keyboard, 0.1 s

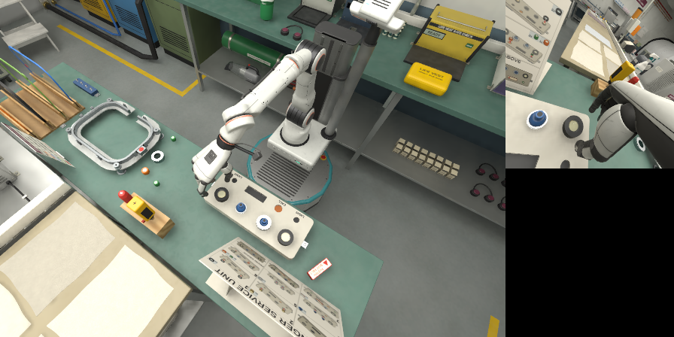R -132 816 389, 0 100 -1, -79 0 -62, 50, tips 21 18 176, 21 115 178, 9 62 105, -14 57 94, -30 55 84. Base. Camera 926, 1 87 49, 100 -1 0

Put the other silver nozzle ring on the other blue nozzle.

> a19 w14 x1
